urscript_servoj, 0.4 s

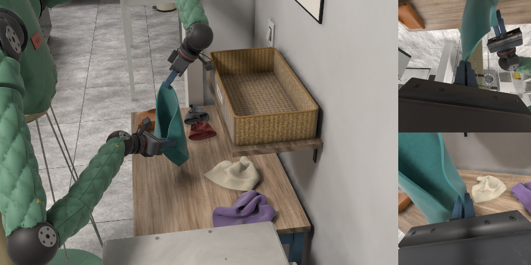R joints 15 52 -63 133 -26 -44 64, 549 -95 956, 82 46 -35, 51 -86 6, 3. L joints 100 24 -111 110 125 -85 58, 554 -9 1143, -55 14 -83, -31 -95 5, 3. Torso joints 856. Base. Camera 495 -1550 1871, 9 85 -52, 99 -12 -3
servoj([0.2604, 0.9117, -1.0962, 2.3237, -0.4474, -0.7677, 1.1256]) # right
rq_move(248) # right
servoj([1.7469, 0.4192, -1.9409, 1.9269, 2.1773, -1.4803, 1.0181]) # left
rq_move(249) # left
set_torso([0.856])
set_base([0.000, 0.000, 0.0000])

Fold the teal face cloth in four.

servoj([0.4532, 0.9701, -1.2065, 2.3889, -0.1272, -0.8189, 0.9012]) # right
rq_move(255) # right
servoj([1.7497, 0.4793, -1.9287, 2.0022, 2.0658, -1.4684, 0.8815]) # left
rq_move(255) # left
set_base([0.000, 0.000, -0.0002])
